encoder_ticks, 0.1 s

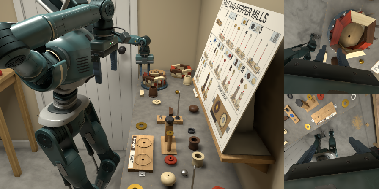R joints 139 52 -101 123 -50 97 -109, 300 -184 367, 0 0 -100, 0 -100 0, 110. L joints 109 119 -114 126 -102 89 116, 228 481 103, 1 0 -100, 96 29 1, 36. Torso joints 454. Base. Camera 646 -853 662, -28 85 -45, 95 31 0
3624,2635,903,3447,1480,3156,810,110,3289,3398,749,3480,892,3062,3370,36,454,0,0,2048

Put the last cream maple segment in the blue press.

3624,2635,903,3447,1480,3156,810,110,3301,3345,703,3568,881,3052,3531,36,455,0,0,2048
